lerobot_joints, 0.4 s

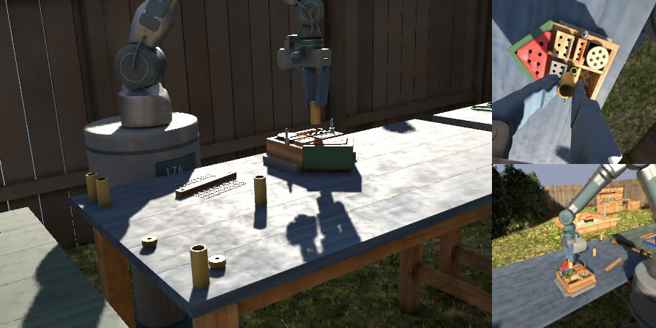R joints -36 23 111 0 46 -42, 433 287 929, 0 0 -100, -98 21 0, 27. Torso joints 126. Base. Camera 1367 -916 1191, -68 68 -28, 71 70 -5
{"j1.pos": -35.6, "j2.pos": 23.0, "j3.pos": 110.8, "j4.pos": -0.3, "j5.pos": 46.3, "j6.pos": -42.1, "grip.pos": 30, "t1.pos": 125.7, "forward.pos": 0.0, "left.pos": 0.0, "turn_left.pos": 0.0}

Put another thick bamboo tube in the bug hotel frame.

{"j1.pos": -40.7, "j2.pos": 23.2, "j3.pos": 115.0, "j4.pos": 0.6, "j5.pos": 42.2, "j6.pos": -37.7, "grip.pos": 0, "t1.pos": 125.7, "forward.pos": 0.1, "left.pos": -0.1, "turn_left.pos": 0.0}
